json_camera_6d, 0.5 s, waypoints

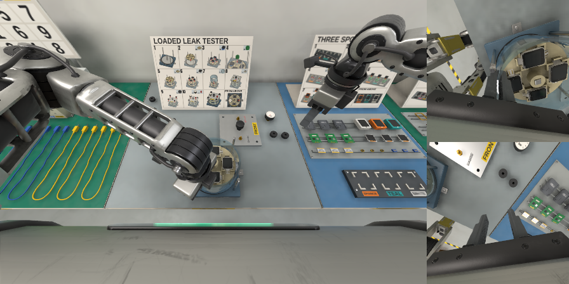R 290 -72 432, 0 53 85, 71 -60 38, 40. L -39 122 417, 0 51 86, 50 -74 44, 6. Base. Head 0 58. Camera 526, 0 -53 -85
{"right": {"position": [0.290, -0.072, 0.432], "rotation": [-0.708, -0.598, 0.376, 0.707, -0.598, 0.379], "gripper": 0.040}, "left": {"position": [-0.039, 0.122, 0.417], "rotation": [-0.863, -0.433, 0.259, 0.505, -0.740, 0.445], "gripper": 0.006}, "base": [0.000, 0.000, 0.000], "head": [0.000, 1.012]}

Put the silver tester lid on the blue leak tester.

{"right": {"position": [0.288, -0.073, 0.432], "rotation": [-0.711, -0.596, 0.374, 0.704, -0.600, 0.381], "gripper": 0.040}, "left": {"position": [-0.039, 0.121, 0.417], "rotation": [-0.863, -0.433, 0.259, 0.505, -0.740, 0.445], "gripper": 0.021}, "base": [0.000, 0.000, 0.000], "head": [0.002, 1.012]}
